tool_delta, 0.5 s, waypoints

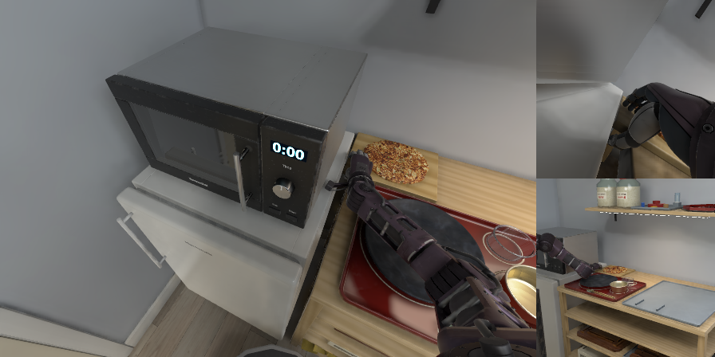R 263 556 544, 6 77 63, 32 -62 72, 54, tips 13 6 104, 18 73 105, 4 73 105, -11 73 102, -22 72 93. Base. Head -10 48. Camera 1381, 0 75 66, 100 0 0

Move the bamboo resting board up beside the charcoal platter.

R500500500500500500493t500501500i500490500m499497500r500492500l499499499 B500500500
